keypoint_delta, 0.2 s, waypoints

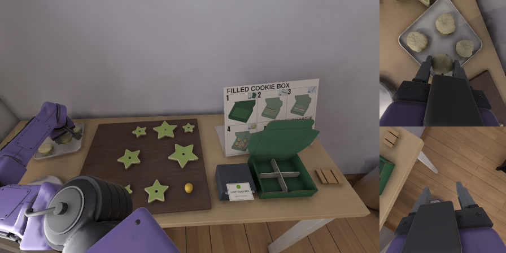R 509 481 4, 34 88 33, 69 0 -72, 66. L -561 608 540, -38 88 27, 57 0 82, 52. Base. Head 46 45. Camera 668, 0 71 71, 100 0 0

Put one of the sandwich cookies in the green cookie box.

R500500501500500499500500499 L515446504497500496502500503 B500500500 E495500
